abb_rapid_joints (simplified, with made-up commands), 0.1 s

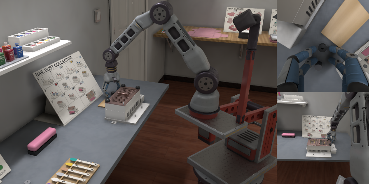R joints 53 32 105 0 44 -36, 643 -434 801, 0 0 -100, 96 -29 0, 32, tips 19 -24 147, 18 24 147, -18 24 146, -18 -24 147. Torso joints 276. Base. Camera 1489 954 1530, -55 -73 -40, -80 60 0
MoveAbsJ [53.1,31.6,104.8,0.0,43.9,-36.2], v10, fine, tool0;
g_MoveTo 31.8;
Set_thumb [18.6,-23.9,146.8];
Set_index [18.4,23.8,146.8];
Set_middle [-18.4,23.6,146.4];
Set_ring [-18.4,-23.6,146.5];
Set_torso [275.6];
Set_base [0.0,0.0,0.0];

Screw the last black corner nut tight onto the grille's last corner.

MoveAbsJ [53.0,32.1,105.1,-0.2,43.1,-36.3], v80, fine, tool0;
g_MoveTo 32.2;
Set_thumb [18.7,-24.4,146.8];
Set_index [18.4,24.1,146.8];
Set_middle [-18.4,23.3,146.4];
Set_ring [-18.4,-23.9,147.0];
